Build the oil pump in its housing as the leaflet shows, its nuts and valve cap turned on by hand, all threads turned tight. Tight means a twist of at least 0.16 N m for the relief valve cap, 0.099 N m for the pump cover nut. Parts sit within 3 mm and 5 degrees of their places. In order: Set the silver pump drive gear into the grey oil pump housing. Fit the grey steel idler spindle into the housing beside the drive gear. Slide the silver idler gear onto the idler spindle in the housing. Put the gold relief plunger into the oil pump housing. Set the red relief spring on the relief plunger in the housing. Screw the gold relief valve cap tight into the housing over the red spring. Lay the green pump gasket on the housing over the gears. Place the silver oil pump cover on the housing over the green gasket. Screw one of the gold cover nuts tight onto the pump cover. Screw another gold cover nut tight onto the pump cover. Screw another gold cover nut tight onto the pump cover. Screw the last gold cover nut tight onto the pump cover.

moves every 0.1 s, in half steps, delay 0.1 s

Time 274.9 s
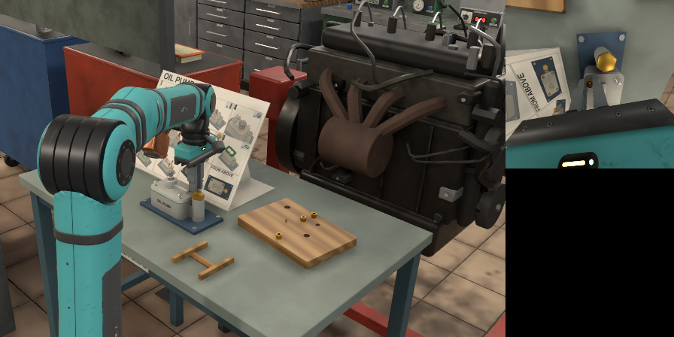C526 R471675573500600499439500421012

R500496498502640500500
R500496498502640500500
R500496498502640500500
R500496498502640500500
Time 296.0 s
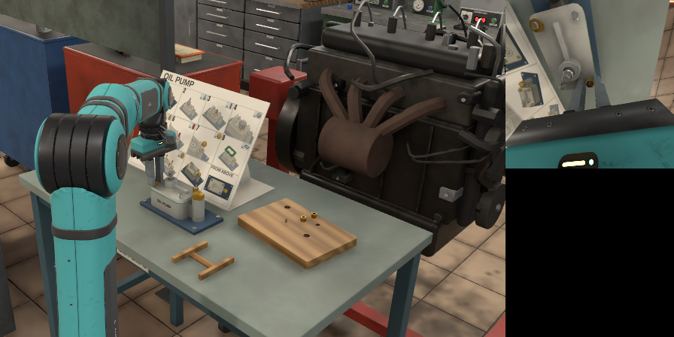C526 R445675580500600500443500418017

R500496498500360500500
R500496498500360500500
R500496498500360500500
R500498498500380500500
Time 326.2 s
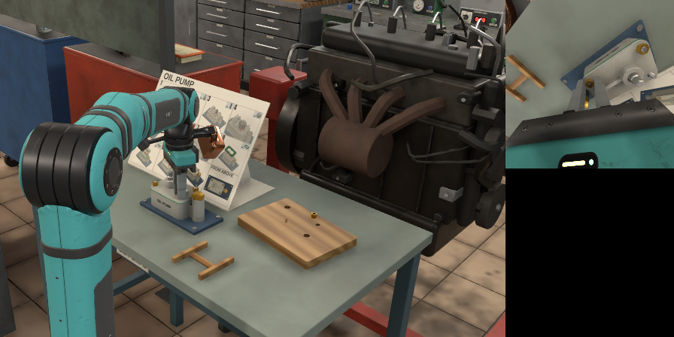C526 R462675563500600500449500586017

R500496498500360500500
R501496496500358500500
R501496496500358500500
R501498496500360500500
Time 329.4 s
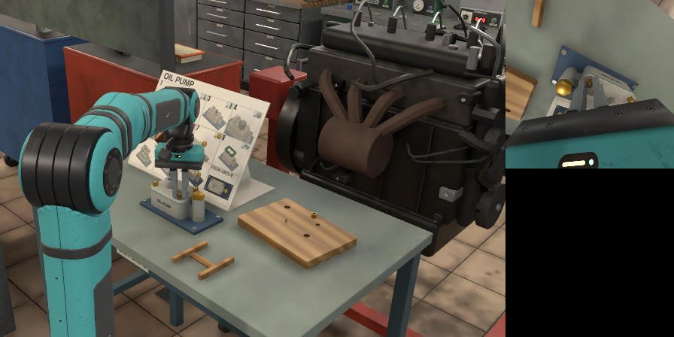C526 R462675563499600499401499516012

R500496498500642498500
R500496498500640498500
R500496498500640498500
R500496498500640500500
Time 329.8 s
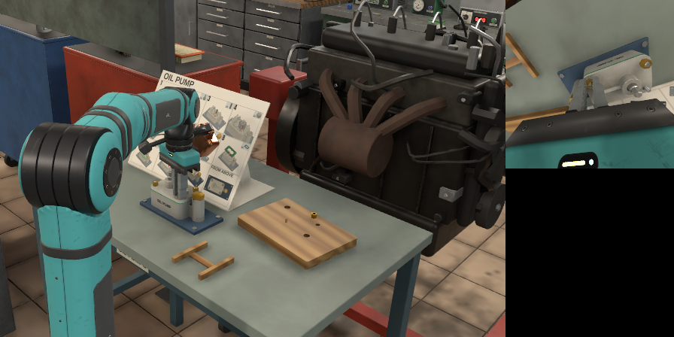C526 R462675563499600500445500584012

R500496498500640500500
R500496498500640500500
R500496498500640500500
R500496498500642500500
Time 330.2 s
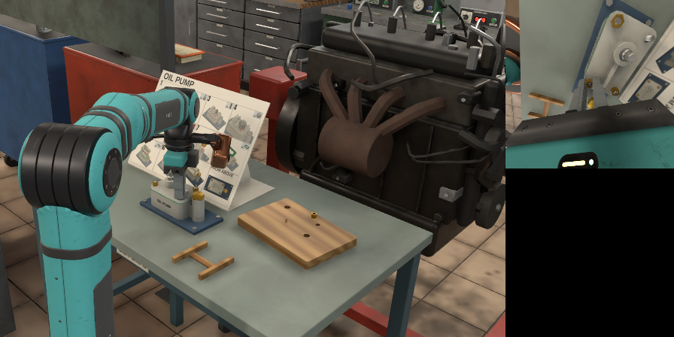C526 R462675563500600500525500597012

R500496498500642500500
R500496498500642500500
R500496498500638502500
R500496498500608502500
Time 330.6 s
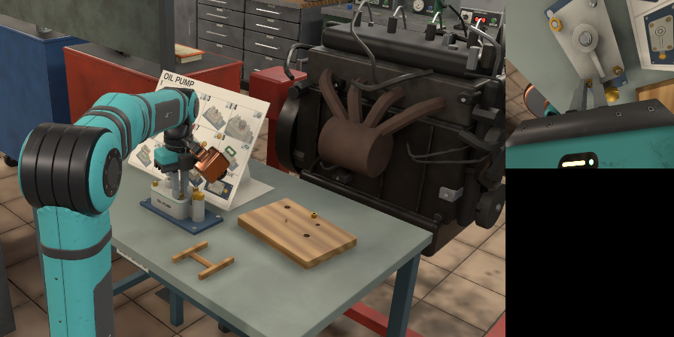C526 R462675563500600501588499547012

R501496496500562502500
hold
hold
hold
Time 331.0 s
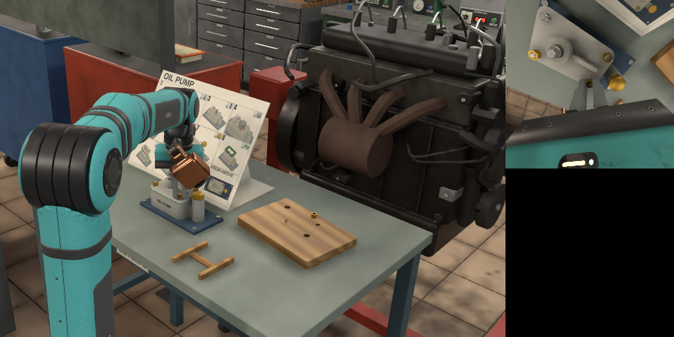C526 R462675563500600500600500501012

R500496498500500500510
R500496498500500500505
hold
hold
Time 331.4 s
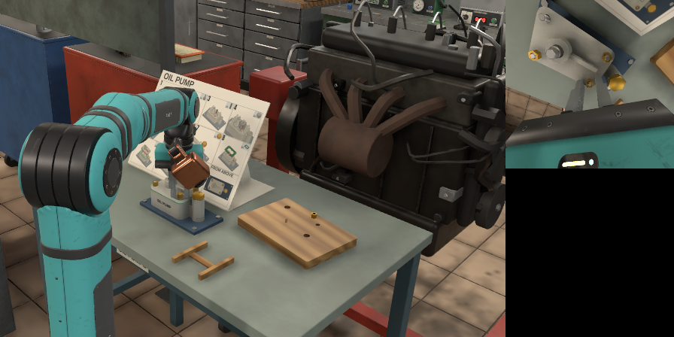C526 R462675563500600500600500501018

hold
R501498496500468500500
R501498496500422500500
R501498496500382500500
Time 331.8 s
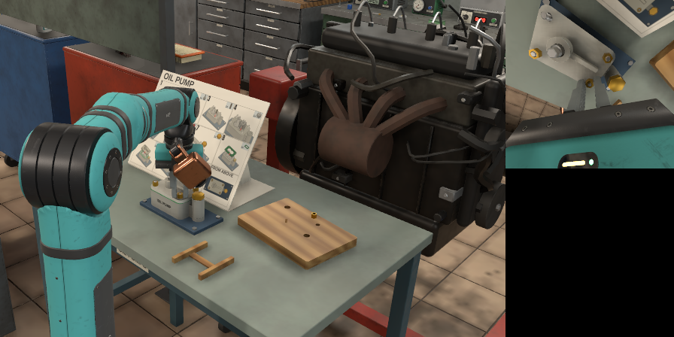C526 R462675563500600500600500509017

R498498498500364500500
R498498498500360498500
R498496498502360498500
R500496498502360498500
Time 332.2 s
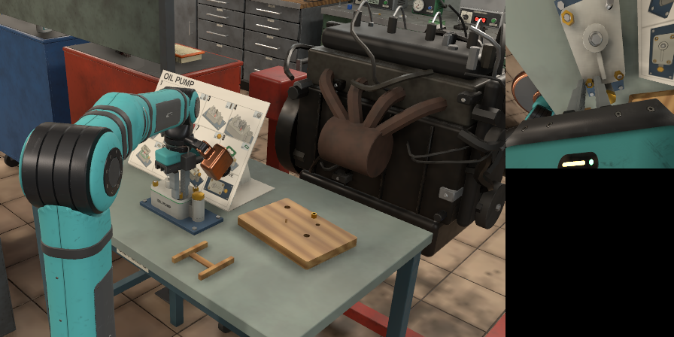C526 R462675563500600500564500577017

R500496498502360500500
R500498498500358500500
R500498498500358500500
R501498496500358500500
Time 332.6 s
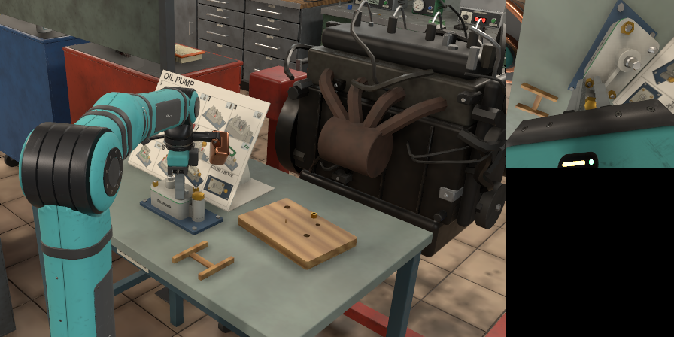C526 R462675563500600500486500599017

R501496496502360500500
R501496496502360500500
R500496498502360500500
R500498498502360500500
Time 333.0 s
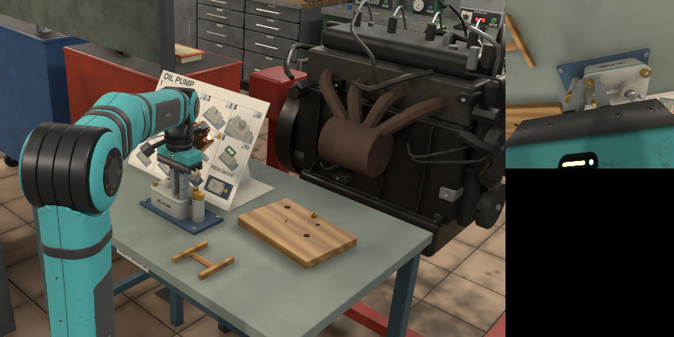C526 R462675563500600500418500557017

R500498498500360500500
R500498498500360500500
R500498498500360500500
R500498498500360500500
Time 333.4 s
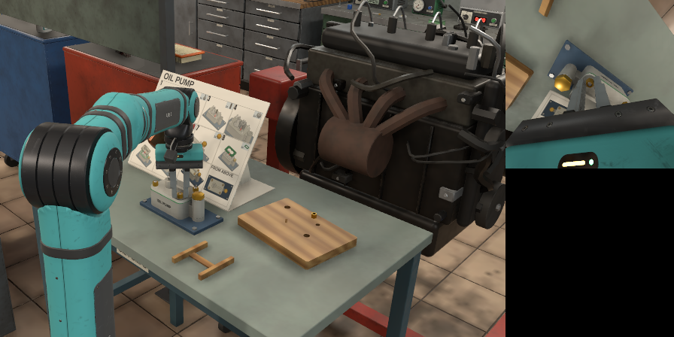C526 R462675563500600500403500478017

R499498496500358500500
R499496496500358500500
R501496496500360500500
R500498498500360500500
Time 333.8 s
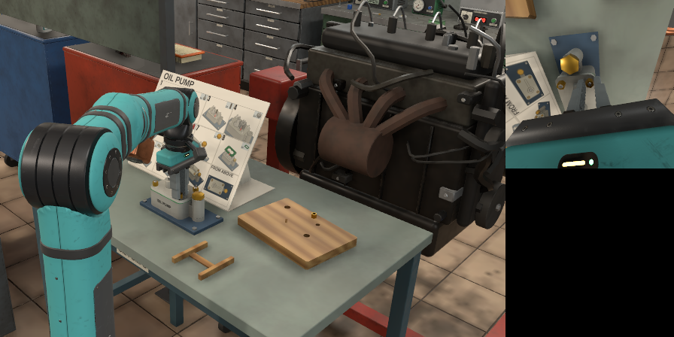C526 R462675563500600500451500413017

R500498498500360500500
R500498498500360500500
R500498498500384500500
R500498498500428500500
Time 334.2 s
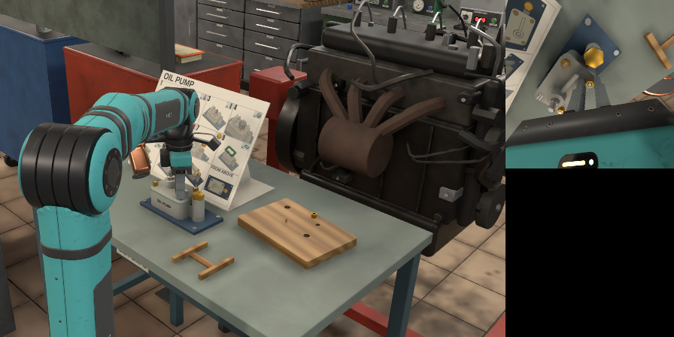C526 R462675563500600501531501405017

R500498498498470500483
hold
hold
hold
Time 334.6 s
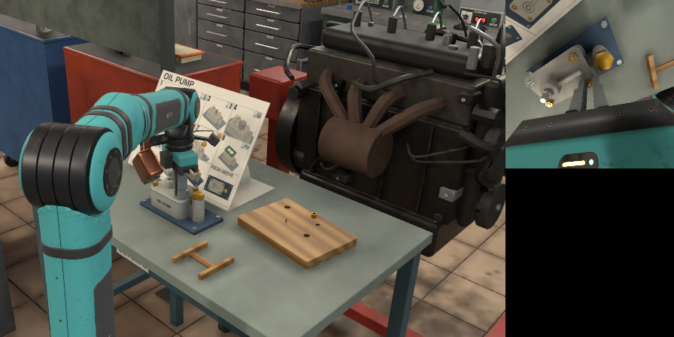C526 R462675563500600500551500414012

R498496498500524500500
R498496498500568500500
R498496498500610500500
R498496498502634500500
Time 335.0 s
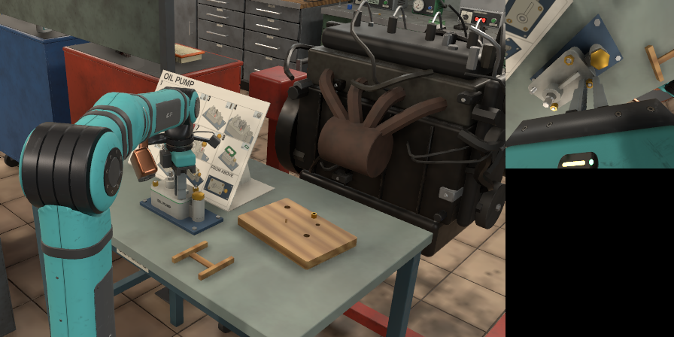C526 R462675563500600499531499405012

R500496498502640500500
R500496498502640500500
R500496498502640500500
R500496498502640500500
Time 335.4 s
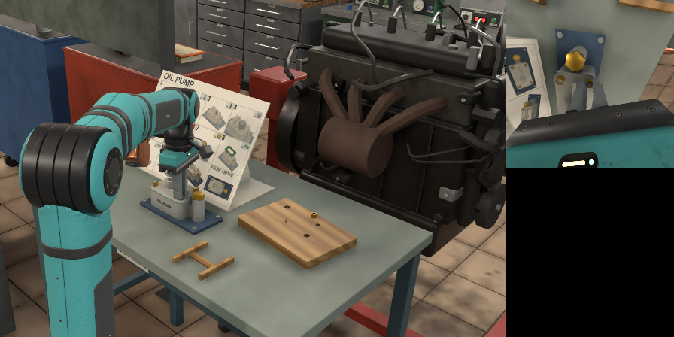C526 R462676563500600499452499412012

R500496498502640500500
R500496498502640500500
R500496498502642500500
R500496498500642500500
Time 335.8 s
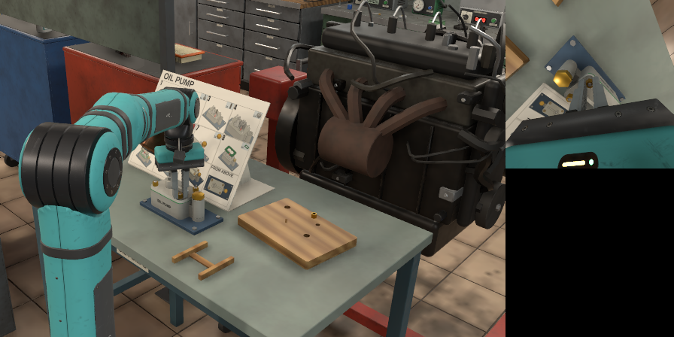C526 R462676563500600500403500476012

R500496498500642500500
R500496498500640500500
R500496498500640498500
R500496498500640498500
